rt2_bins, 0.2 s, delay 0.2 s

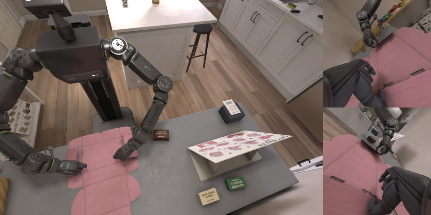R 529 -121 853, 4 13 -99, 28 95 14, 29, tips 13 10 91, 13 67 91, 5 37 62, -8 34 56, -18 33 50. L 530 106 853, 4 -13 -99, -27 95 -14, 30, tips 13 -10 91, 13 -67 92, 5 -37 63, -8 -34 55, -18 -33 50. Base. Camera 787 193 1689, -50 22 -84, 30 95 7

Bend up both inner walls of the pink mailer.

0 134 123 150 128 128 130 166 129 129 128 128 128 128 128 128 128 128 128 128 128 128 128 134 133 150 128 128 128 165 128 127 127 128 128 128 128 128 128 128 128 128 128 128 128 128 128 128
